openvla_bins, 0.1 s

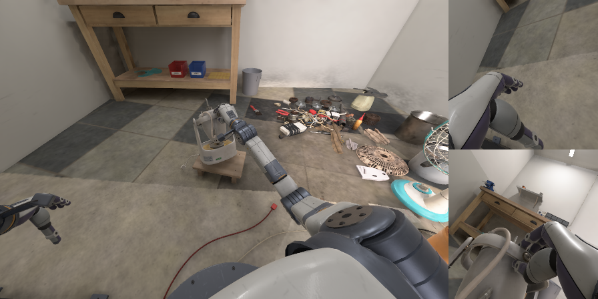R -36 -175 758, -44 -11 89, -27 -93 -25, 5, tips 19 33 123, 24 55 125, 3 51 123, -12 59 120, -27 61 109. L -475 204 433, 0 74 67, 50 58 -64, 96, tips 15 12 123, 21 -106 124, 4 -106 125, -13 -107 122, -28 -104 102. Base. Head -30 42. Camera 772, 0 -74 -67

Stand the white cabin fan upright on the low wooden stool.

133 137 125 138 124 132 0 128 128 128 128 128 128 128 128 128 128 128 128 128 128 128 128 128 128 128 128 128 255 128 128 128 128 128 128 128 128 128 128 128 128 128 128 128 128 128 128 128 128
